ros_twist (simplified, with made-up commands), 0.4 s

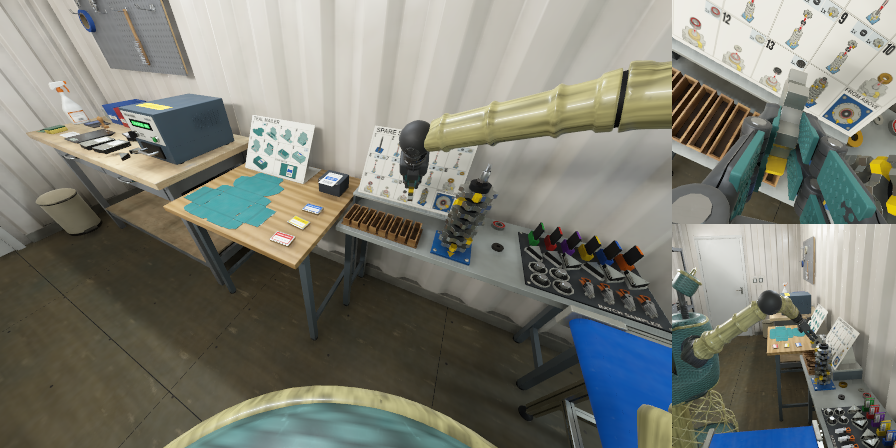R 860 -183 225, 55 -21 -81, -18 -97 12, 18. Base. Camera 135 8 615, 76 8 -65, 11 -99 0

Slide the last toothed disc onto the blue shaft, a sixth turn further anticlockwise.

twist: {linear: {x: -0.006, y: -0.093, z: 0.151}, angular: {x: -0.61, y: -0.37, z: 0.74}}
gripper: {position: 0.000}
cmd_vel: {linear: {x: 0.000, y: 0.000}, angular: {z: 0.000}}
